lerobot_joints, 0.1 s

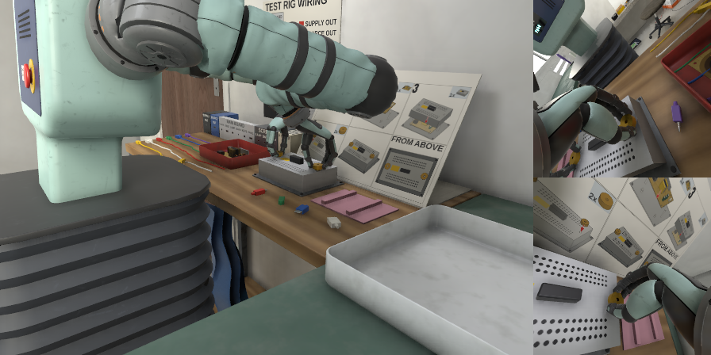R joints 72 33 -74 105 86 -132 165, 480 -73 881, 0 0 -100, 83 -56 0, 16, tips 14 24 104, 20 53 105, 6 53 105. L joints 80 26 -73 57 155 -125 -79, 480 77 880, 0 -1 -100, 98 19 0, 16, tips 12 -24 104, 21 -52 106, 5 -54 105. Torso joints 255. Base. Camera -141 -713 1144, 56 76 -32, 80 -60 -1
{"right_j1.pos": 72.2, "right_j2.pos": 32.7, "right_j3.pos": -74.5, "right_j4.pos": 105.4, "right_j5.pos": 86.1, "right_j6.pos": -132.1, "right_j7.pos": 165.3, "right_grip.pos": 20, "right_thumb_x.pos": 14.2, "right_thumb_y.pos": 24.1, "right_thumb_z.pos": 104.0, "right_index_x.pos": 20.1, "right_index_y.pos": 52.6, "right_index_z.pos": 105.2, "right_middle_x.pos": 5.6, "right_middle_y.pos": 53.5, "right_middle_z.pos": 105.3, "left_j1.pos": 79.9, "left_j2.pos": 26.1, "left_j3.pos": -73.2, "left_j4.pos": 56.8, "left_j5.pos": 155.4, "left_j6.pos": -124.9, "left_j7.pos": -79.0, "left_grip.pos": 20, "left_thumb_x.pos": 12.3, "left_thumb_y.pos": -24.5, "left_thumb_z.pos": 104.5, "left_index_x.pos": 21.3, "left_index_y.pos": -52.3, "left_index_z.pos": 105.9, "left_middle_x.pos": 5.1, "left_middle_y.pos": -53.9, "left_middle_z.pos": 104.8, "t1.pos": 254.6, "forward.pos": 0.0, "left.pos": 0.0, "turn_left.pos": 0.0}

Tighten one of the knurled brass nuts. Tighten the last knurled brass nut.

{"right_j1.pos": 72.3, "right_j2.pos": 32.8, "right_j3.pos": -74.6, "right_j4.pos": 105.6, "right_j5.pos": 86.3, "right_j6.pos": -132.3, "right_j7.pos": 165.3, "right_grip.pos": 1, "right_thumb_x.pos": 13.2, "right_thumb_y.pos": 34.1, "right_thumb_z.pos": 101.5, "right_index_x.pos": 18.7, "right_index_y.pos": 46.1, "right_index_z.pos": 103.3, "right_middle_x.pos": 5.1, "right_middle_y.pos": 47.5, "right_middle_z.pos": 103.3, "left_j1.pos": 79.9, "left_j2.pos": 26.2, "left_j3.pos": -73.3, "left_j4.pos": 57.1, "left_j5.pos": 155.3, "left_j6.pos": -124.7, "left_j7.pos": -78.5, "left_grip.pos": 1, "left_thumb_x.pos": 15.5, "left_thumb_y.pos": -35.9, "left_thumb_z.pos": 100.9, "left_index_x.pos": 19.0, "left_index_y.pos": -44.9, "left_index_z.pos": 103.2, "left_middle_x.pos": 5.1, "left_middle_y.pos": -49.0, "left_middle_z.pos": 102.8, "t1.pos": 254.6, "forward.pos": 0.2, "left.pos": 0.0, "turn_left.pos": 0.0}
